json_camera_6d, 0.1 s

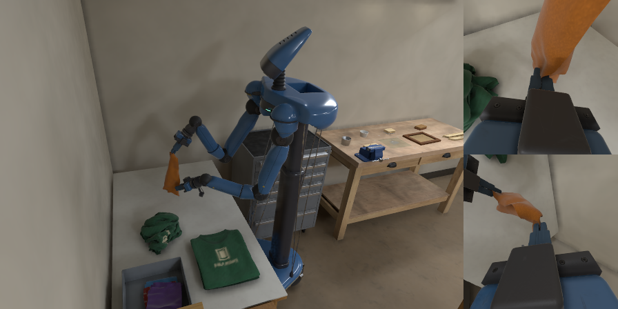R -348 -21 1781, -62 75 24, -75 -47 -47, 2. L -330 205 1827, -81 26 53, 42 -39 82, 6. Base. Camera 1206, 3 -88 -48
{"right": {"position": [-0.348, -0.021, 1.781], "rotation": [0.241, 0.464, -0.852, -0.750, -0.468, -0.467], "gripper": 0.002}, "left": {"position": [-0.330, 0.205, 1.827], "rotation": [-0.420, -0.885, -0.202, 0.416, -0.385, 0.824], "gripper": 0.006}, "base": [0.000, 0.000, 0.000]}

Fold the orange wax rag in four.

{"right": {"position": [-0.352, -0.024, 1.795], "rotation": [0.245, 0.462, -0.852, -0.755, -0.461, -0.467], "gripper": 0.003}, "left": {"position": [-0.327, 0.203, 1.812], "rotation": [-0.448, -0.890, -0.084, 0.472, -0.316, 0.823], "gripper": 0.005}, "base": [0.000, 0.000, 0.000]}
